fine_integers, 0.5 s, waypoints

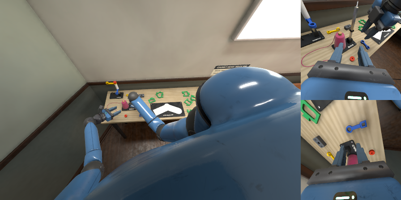R 547 -189 103, 21 -9 -97, -67 71 -21, 34. L 583 -33 141, 23 -88 -42, -97 -25 0, 47. Base. Camera 89 -40 895, 46 -31 -83, -56 -83 0
54683,-18942,10284,-11123,27566,-2425,3393,58344,-3340,14149,17483,-13475,11110,4677,0,0,0

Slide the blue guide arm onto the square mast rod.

53566,-20374,7751,-631,31726,1038,3393,58355,-3348,14146,17482,-13475,11108,4677,-2,0,0
